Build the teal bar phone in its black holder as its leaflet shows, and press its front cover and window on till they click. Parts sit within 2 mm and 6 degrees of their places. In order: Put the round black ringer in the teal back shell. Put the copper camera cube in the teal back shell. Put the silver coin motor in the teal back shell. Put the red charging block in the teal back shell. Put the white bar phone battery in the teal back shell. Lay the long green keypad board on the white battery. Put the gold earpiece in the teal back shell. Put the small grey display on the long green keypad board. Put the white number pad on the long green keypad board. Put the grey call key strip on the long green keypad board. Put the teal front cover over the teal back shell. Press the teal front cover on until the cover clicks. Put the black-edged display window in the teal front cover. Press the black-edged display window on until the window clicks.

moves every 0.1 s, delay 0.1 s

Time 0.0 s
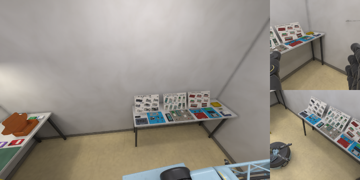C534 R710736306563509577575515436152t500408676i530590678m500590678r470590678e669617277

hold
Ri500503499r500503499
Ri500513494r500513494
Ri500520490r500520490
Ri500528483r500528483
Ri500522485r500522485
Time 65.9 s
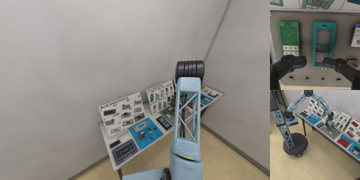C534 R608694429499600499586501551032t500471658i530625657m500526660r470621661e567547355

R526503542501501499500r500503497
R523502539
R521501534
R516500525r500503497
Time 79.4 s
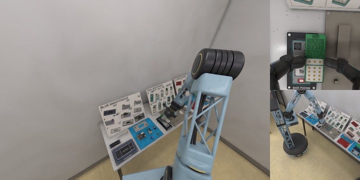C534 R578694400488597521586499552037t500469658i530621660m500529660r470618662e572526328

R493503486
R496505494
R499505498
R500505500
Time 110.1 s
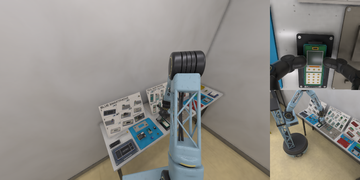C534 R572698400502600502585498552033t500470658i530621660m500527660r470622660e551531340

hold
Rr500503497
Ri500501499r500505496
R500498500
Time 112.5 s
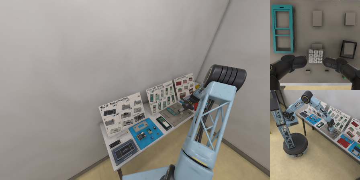C534 R633694427487597521588501548033t500471658i530625657m500527660r470623658e598547341

R500504500
R500503500
hold
hold
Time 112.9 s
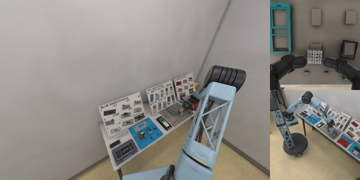C534 R633696428487597522588501548033t500471658i530625657m500527660r470623658e599548341

hold
R499505500
R499510500
R499510500
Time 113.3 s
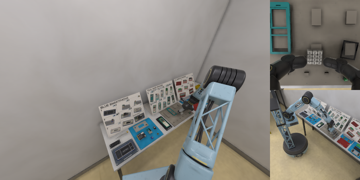C534 R633698428487597522588501548033t500471658i530625657m500527660r470623658e600549342

R500506500
hold
hold
Rt500501500m500498500r500501499
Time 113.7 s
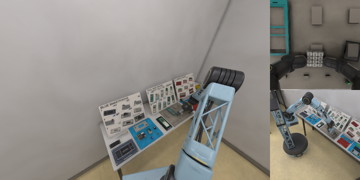C534 R633700428487597522588501548033t500471658i530625657m500527660r470623658e600549343

Rt500505500m500495500
Rm500495500
Rm500495500r500502498
Rt500499500i500499501m500499499r500502498
Ri500497502m500499499r500501499
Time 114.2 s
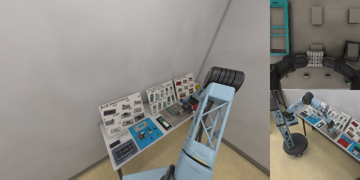C534 R633700428487597522588501548027t500473658i530622659m500523660r470621660e600549343

Rt500499499r500501499
Ri500497502m500499500r500501499
Rt500501500r500501499
Ri500499501m500499500
Ri500499501
hold
R500499500
R500497500
R500495500
R499492499r500502498
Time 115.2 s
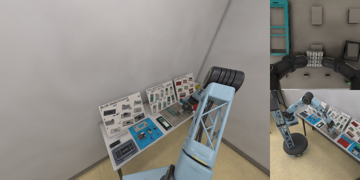C534 R633699428487597522588501548027t500473658i530620660m500523660r470620661e600549342

R495490496
R488489491499500499500
R475491482497499498500
R464494475495499497500
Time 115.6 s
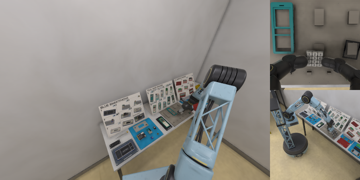C534 R630695425488597521588500548027t500473658i530620660m500523660r470619662e595544340

R458496471495499497500
R458497470495499497500
R458498469495499497500
R458499470494499497500
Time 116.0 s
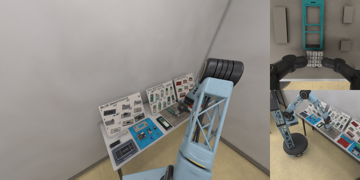C534 R613694413492599515587500549027t500473658i530620660m500523660r470618663e582535337

R458500470494499497500
R459501470494498497500
R458501469494498497500
R459502470495499497500
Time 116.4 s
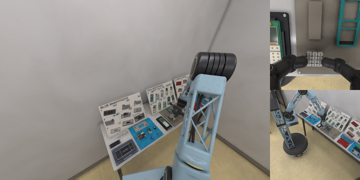C534 R597694400496600508586499551027t500473658i530620660m500523660r470618663e568529334

R462503473495499498500
R468503477496499498500
R477502484496499499500t500501499
R485501489
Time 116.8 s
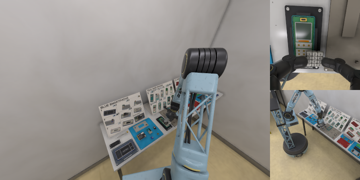C534 R582695390500600503585499552027t500473658i530620660m500523660r470618663e558526332

R493503495
R498504499
R500505500
R500504500
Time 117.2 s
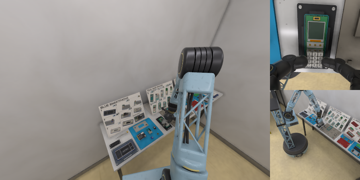C534 R580696388500600501585500552027t500473658i530620660m500523660r470618663e558527333

R500502500
R500501501500500499500
R500501500
hold
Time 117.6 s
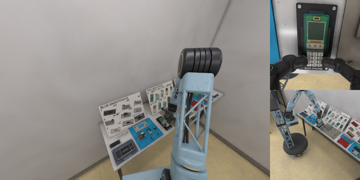C534 R580697388500600501585500552027t500473658i530620660m500523660r470618663e557527334

hold
hold
R500500500500500499500
R499501500500500497500
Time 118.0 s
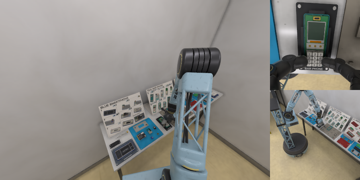C534 R580697388501600501585499552027t500473658i530620660m500523660r470618663e557527334

R499502500
R499503500
hold
hold
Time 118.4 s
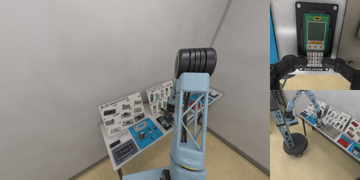C534 R580698388503600501585497552027t500473658i530620660m500523660r470618663e555528335

hold
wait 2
Rr500502498
Rt500499500m500499500r500501500
Rm500501500
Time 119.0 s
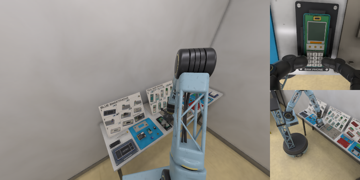C534 R580698388503600501585497552027t500473658i530620660m500523660r470617663e555528335

Rr500501499
Rt500498500i500501499m500504500r500502498
Ri500503498m500503500r500504497
Ri500503497r500505496
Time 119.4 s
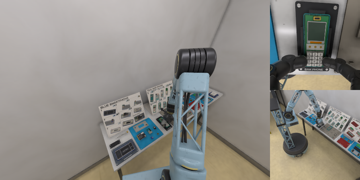C534 R580698388503600501585497552031t500471658i530622659m500526660r470620661e555528335

Ri500503498r500504496
Rr500502498
Rr500502498
Rr500505496
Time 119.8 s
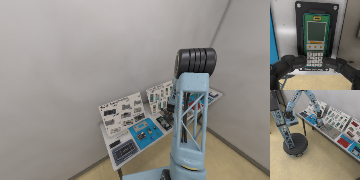C534 R580698388503600501585497552032t500471658i530625657m500527660r470621660e555528335

hold
Rr500502498
R500498500
R500495500
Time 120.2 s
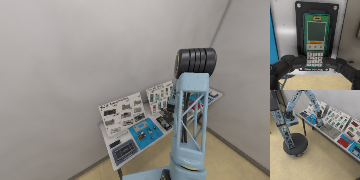C534 R580698388503600501585497552033t500471658i530624657m500527660r470624657e555527334

R504491502
R510488505501499501500
R521489510503499501500
R535493516504499502500
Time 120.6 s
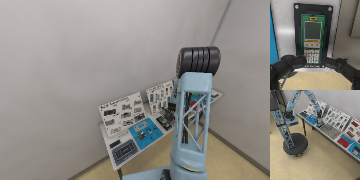C534 R584693390502600502585497553033t500471658i530624657m500527660r470624657e557526332

R544496521505498503500
R549497523505498504500
R549497522506498504500
R548497523506498503500
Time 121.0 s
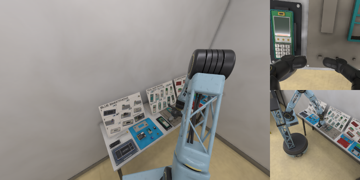C534 R602692399497600509583497555033t500471658i530624657m500527660r470624657e572529332

R548499523506498503500
R548499523506498503500
R548500522506499504500
R548500522506499504500
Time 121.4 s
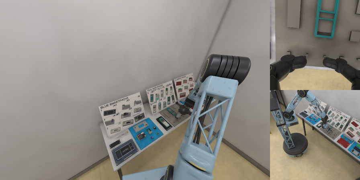C534 R621692409492598516582497557033t500471658i530624657m500527660r470624657e588535333

R548501523506498503500
R548501523507498503500e542522496
R547502523507498503500e543524496
R549502522506499504500
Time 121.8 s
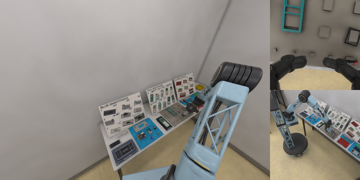C534 R641692418487596523580497559033t500471658i530624657m500527660r470624657e605544333

R545503522506499503500
R541504519506499503500
R531504514505499502500
R522505510503499501500
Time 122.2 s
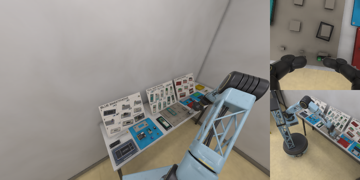C534 R657694426482594529579496561033t500471658i530624657m500527660r470624657e617554333

R511507506
R503507503501500500500
R500505501
R499503500
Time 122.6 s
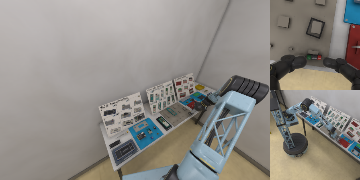C534 R660696428481593530579496561033t500471658i530624657m500527660r470624657e620558334

hold
R500502500
hold
hold
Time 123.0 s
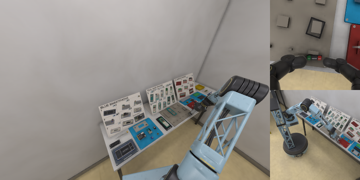C534 R660697428481593531579496561033t500471658i530624657m500527660r470624657e621558334

hold
R499504500499500499500
R499508500497500498500
R499509500
R500506500
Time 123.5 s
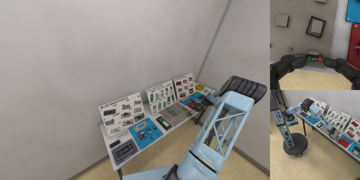C534 R660699428483594528579496561033t500471658i530624657m500527660r470624657e619559336

hold
hold
Rt500502500m500498500
Rt500505500m500495500
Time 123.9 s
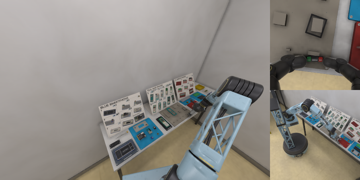C534 R660700428483594528579496561033t500471658i530624657m500527660r470624657e620560336

Rm500495500
Rt500501500m500498500
Rt500499499i500499500m500499499r500499501
Ri500499501r500498502
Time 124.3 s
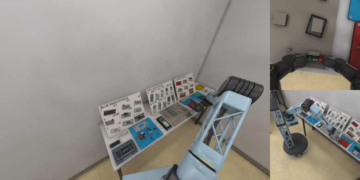C534 R660700428483594528579496561028t500473658i530624657m500525661r470624657e620559336

Ri500499501r500497502
hold
Rt500501500m500499500
Rr500499501
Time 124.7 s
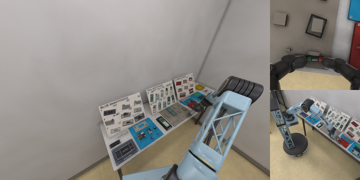C534 R660700428483594528579496561029t500472657i530622659m500524660r470622659e620560336

R500499500
R500497500
R500495500
R499492499r500499501
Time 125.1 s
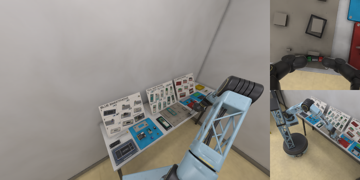C534 R660699428483594528579496561028t500472658i530623659m500524660r470621660e619559336

R493487497499501499500
R485484494497501498500
R469485490495501497500
R457490484493502496500
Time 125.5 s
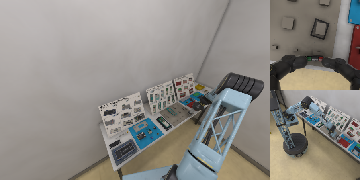C534 R654694425486596525580496560028t500472658i530623659m500524660r470620661e612552336

R450493481492502495500i500499500
R449495481491502494500
R449497481491502494500
R449498481491502495500i500499501
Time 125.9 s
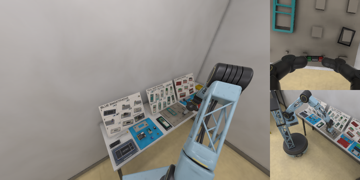C534 R634692417494599515581496558028t500472658i530621660m500524660r470620661e593541338

R449498481491502495500
R449499481491502495500
R448501481490502494500
R449501481490502494500
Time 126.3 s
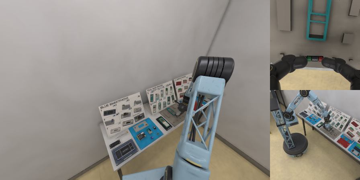C534 R614691409501600504583496556028t500472658i530620661m500524660r470620661e574535340

R449501482491502495500
R449501481491502495500
R449502480491502495500
R449504481491501494500
